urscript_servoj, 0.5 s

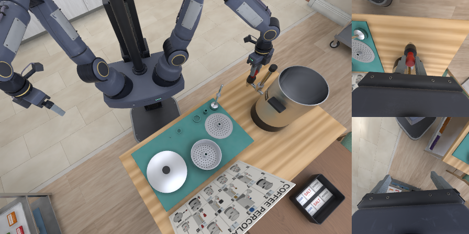R joints 23 -20 5 109 -17 85 22, 250 -359 294, 0 0 -100, 64 77 0, 110. L joints 89 2 27 102 -4 51 -44, 245 563 163, 17 5 -98, -30 95 0, 24. Torso joints 541. Base. Camera 680 55 872, -40 8 -91, 27 96 -3
servoj([0.4028, -0.3544, 0.0916, 1.9071, -0.3003, 1.4767, 0.3907]) # right
rq_move(0) # right
servoj([1.5502, 0.0346, 0.4782, 1.7850, -0.0631, 0.8930, -0.7681]) # left
rq_move(199) # left
set_torso([0.541])
set_base([0.000, 0.000, 0.0000])

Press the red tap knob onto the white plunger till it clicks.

servoj([0.4030, -0.3541, 0.0909, 1.9086, -0.3005, 1.4747, 0.3905]) # right
servoj([1.5487, 0.0336, 0.4780, 1.7870, -0.0642, 0.8912, -0.7662]) # left
rq_move(164) # left
set_base([0.000, 0.000, 0.0001])
